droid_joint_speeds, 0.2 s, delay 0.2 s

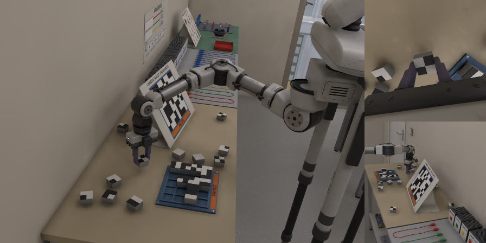R joints 39 99 -104 90 100 -77 94, 797 40 62, -1 0 -100, -72 -70 0, 40. Torso joints 683. Base. Camera 546 1118 818, 9 -88 -47, -99 -14 7

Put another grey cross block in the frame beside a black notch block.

[0.10, 0.07, 0.12, 0.72, -0.06, 0.00, -0.73, 0.99, -0.003, 0.000, 0.000, 0.00]
